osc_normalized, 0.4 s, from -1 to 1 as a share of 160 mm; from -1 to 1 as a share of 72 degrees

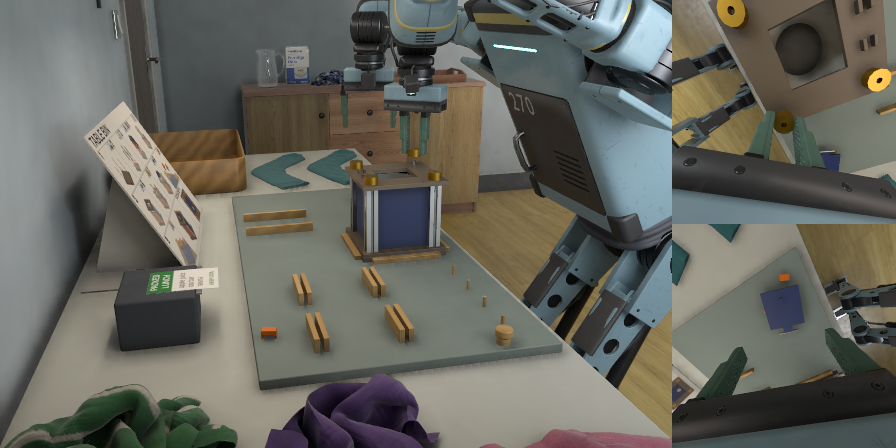R 356 -312 197, 1 0 -100, -96 29 -1, 98. L 329 -54 188, 0 0 -100, 81 -59 1, 24. Base. Camera 705 1114 449, -17 -93 -32, -98 19 -2

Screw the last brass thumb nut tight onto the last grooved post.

[0.000, 0.000, 0.000, 0.000, 0.000, 0.000, -0.78, -0.003, 0.003, -0.044, 0.006, 0.007, 0.090, 0.71, 0.000, 0.000, 0.000]
